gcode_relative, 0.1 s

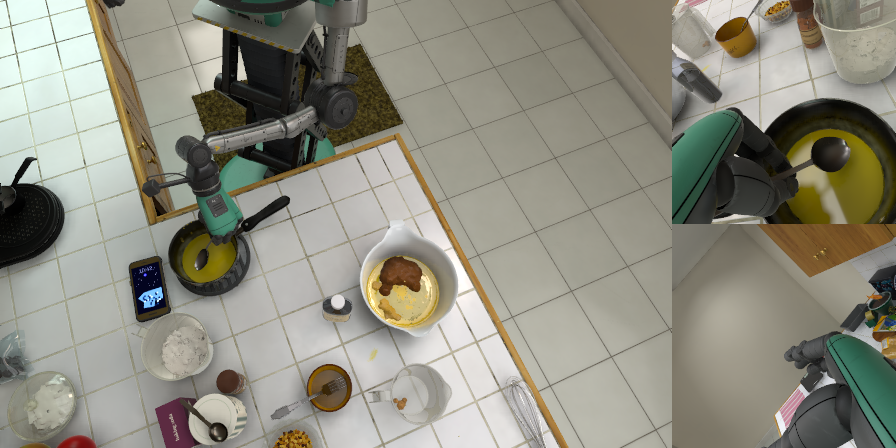R 365 95 670, 4 100 -6, 100 -4 3, 96, tips 15 -12 123, 21 106 124, 4 106 125, -13 107 122, -28 104 102. L 521 136 92, 16 -18 -97, -50 -86 7, 0, tips 14 -42 124, 17 -52 125, 6 -45 65, -10 -43 58, -21 -41 52. Camera 752 505 1063, -35 -13 -93, -38 92 2

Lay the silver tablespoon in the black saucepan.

T2 G91 G1 X0.1 Y0.8 Z-5.1
